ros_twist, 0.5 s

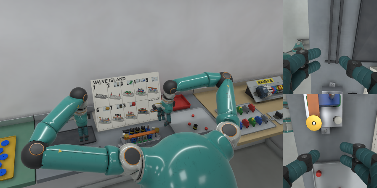R 391 -81 114, 5 0 -100, 100 2 5, 31, tips 0 -25 145, 12 24 146, -12 24 147. L 362 365 154, 0 0 -100, 100 0 0, 28, tips 0 23 145, 12 -22 147, -12 -23 147. Base. Camera -485 438 982, 76 -32 -57, -35 -94 7

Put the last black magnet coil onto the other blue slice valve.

right_twist: {linear: {x: -0.011, y: -0.256, z: -0.034}, angular: {x: 0.01, y: 0.01, z: 0.00}}
right_gripper: {position: 0.031}
right_thumb: {thumb_x: 0.000, thumb_y: 0.000, thumb_z: 0.000}
right_index: {index_x: 0.000, index_y: 0.000, index_z: 0.000}
right_middle: {middle_x: 0.000, middle_y: 0.000, middle_z: 0.000}
left_twist: {linear: {x: 0.000, y: 0.000, z: 0.000}, angular: {x: 0.00, y: 0.00, z: 0.00}}
left_gripper: {position: 0.029}
left_thumb: {thumb_x: 0.000, thumb_y: 0.000, thumb_z: 0.000}
left_index: {index_x: 0.000, index_y: 0.000, index_z: 0.000}
left_middle: {middle_x: 0.000, middle_y: 0.000, middle_z: 0.000}
cmd_vel: {linear: {x: 0.000, y: 0.000}, angular: {z: 0.000}}
